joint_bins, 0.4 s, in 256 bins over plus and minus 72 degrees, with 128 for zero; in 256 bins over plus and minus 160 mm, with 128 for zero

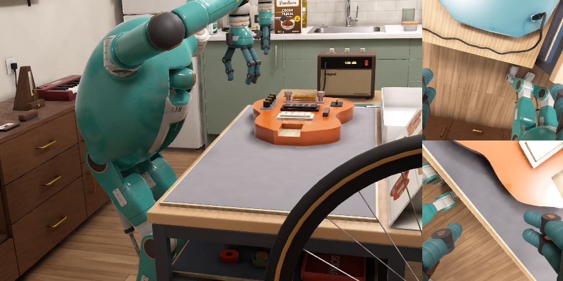R joints 117 65 -61 115 111 -102 104, 416 -131 1040, 1 0 -100, 91 -42 0, 69, tips 0 -44 146, 12 43 147, -12 42 146. L joints 77 140 -49 123 -54 85 -58, 289 452 1044, 0 0 -100, 35 -94 1, 126, tips 0 75 145, 12 -74 147, -12 -74 147. Torso joints 409. Base. Camera 1008 -1585 1324, -41 86 -29, 91 42 -4

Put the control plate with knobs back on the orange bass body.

121 165 133 142 135 128 132 141 128 128 128 128 128 128 128 128 128 128 128 128 128 128 128 128 255 128 128 128 128 128 128 128 128 128 127 128 128 128
